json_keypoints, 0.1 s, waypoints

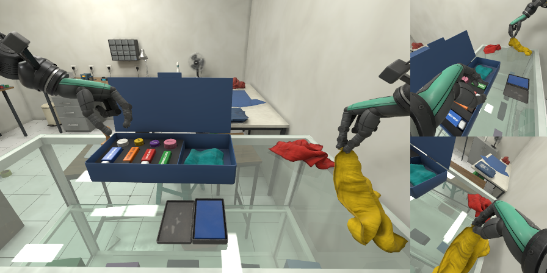R 512 -334 145, -1 17 -99, 100 8 0, 0, tips 14 36 125, 23 49 125, 7 49 126, -10 43 56, -22 42 51. L 523 205 190, -27 -44 -86, -69 71 -14, 28, tips 15 -25 124, 24 -68 125, 6 -68 125, -10 -40 66, -22 -40 59. Base. Head 0 23. Camera 129 0 368, 89 0 -46, 0 -100 0
{"right": {"points": [513.1, -354.5, 263.5, 502.0, -334.7, 145.3, 521.9, -333.1, 145.3], "thumb": [14.3, 36.5, 125.3], "index": [23.1, 48.9, 125.3], "middle": [6.9, 49.4, 126.2], "ring": [-10.4, 43.1, 55.7], "little": [-21.9, 41.7, 50.8]}, "left": {"points": [556.2, 258.0, 293.1, 506.8, 222.4, 186.9, 540.2, 188.4, 193.7], "thumb": [14.9, -25.1, 124.5], "index": [23.5, -68.0, 125.4], "middle": [6.3, -68.4, 125.1], "ring": [-9.8, -40.2, 65.9], "little": [-21.8, -39.5, 59.3]}, "base": [0.0, 0.0, 0.000], "head": [-0.002, 0.402]}

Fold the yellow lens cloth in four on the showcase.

{"right": {"points": [506.0, -352.3, 300.1, 494.3, -326.3, 183.1, 514.3, -325.1, 183.1], "thumb": [16.5, 56.2, 118.4], "index": [20.9, 40.9, 122.3], "middle": [5.5, 40.8, 121.7], "ring": [-10.6, 43.4, 55.4], "little": [-21.2, 40.8, 51.5]}, "left": {"points": [555.1, 257.6, 293.5, 507.0, 222.3, 186.6, 540.2, 188.1, 193.9], "thumb": [14.8, -24.8, 124.5], "index": [23.5, -68.1, 125.4], "middle": [6.3, -68.5, 125.1], "ring": [-9.9, -41.2, 65.3], "little": [-21.4, -39.8, 58.5]}, "base": [-0.2, 0.5, 0.000], "head": [-0.002, 0.410]}
